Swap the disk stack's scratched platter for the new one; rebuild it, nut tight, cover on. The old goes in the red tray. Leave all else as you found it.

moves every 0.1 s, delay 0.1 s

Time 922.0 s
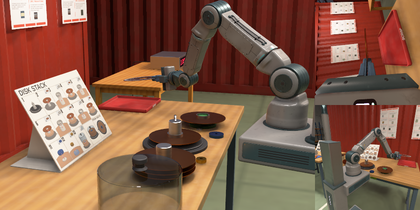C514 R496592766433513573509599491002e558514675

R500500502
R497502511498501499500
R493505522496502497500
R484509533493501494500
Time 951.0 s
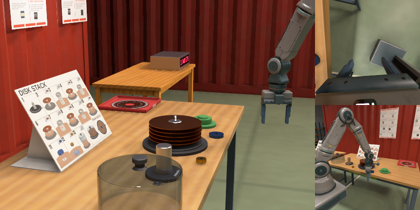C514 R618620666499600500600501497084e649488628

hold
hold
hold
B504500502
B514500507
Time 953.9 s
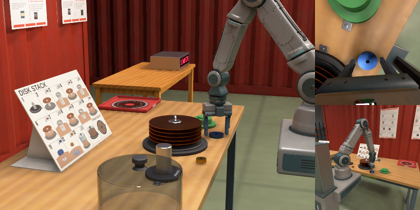C514 R560633667499600500599501515076e589495644

hold
R501500500500500500460
R501500501500500500460
R500500500500500500490
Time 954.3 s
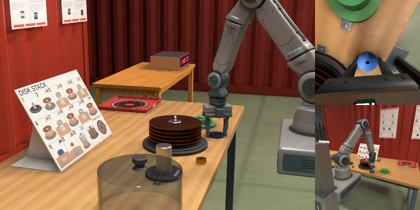C514 R560634667499600500599501515059e588495644

R500500500500500500490
R500500500500500500490
hold
hold
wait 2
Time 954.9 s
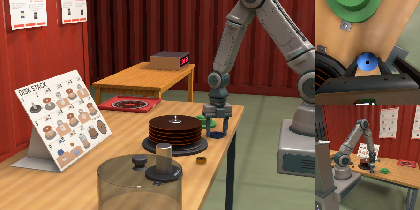C514 R560634668499600500599501515058e588495644

R500485500
R500470500
R500453500
R499446499
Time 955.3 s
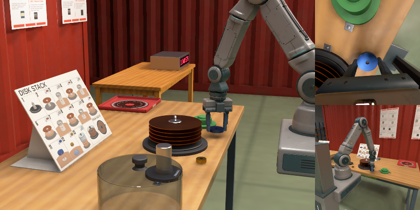C514 R560626668499600500599501515058e592492641

R493442496500495499500
R486445492500489499500
R474454485500480500500
R463464479500473500500
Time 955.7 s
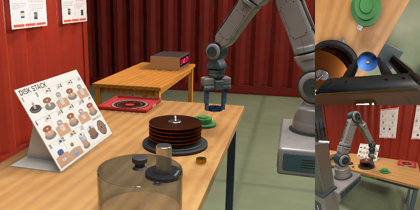C514 R556603665499600500597500525058e605482630

R455475473500467500500
R451483471500464500500
R450495470500462500500
R450504471500462500500
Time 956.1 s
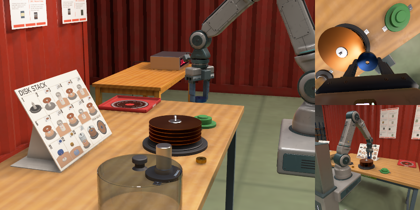C514 R538593655499600500574500567058e604482626

R453511473500464500500
R458515476500469501500
R471518483500478501500
R483519490500487501500
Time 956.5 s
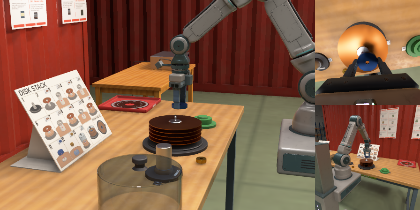C514 R519598644500600500535500594058e591488628

R493513496
R498505499500499500500
hold
hold
R502504500
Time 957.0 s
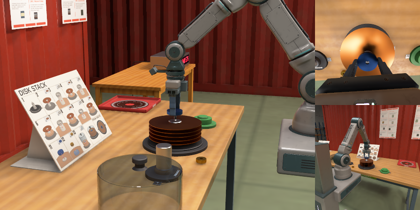C514 R516603642500600500528500596058e586491629

R502509500
R502512500
R500513500
R500514500
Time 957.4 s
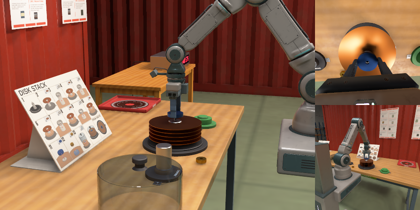C514 R517606642500600500528500596058e585492630

R500514500
R500509500
hold
hold
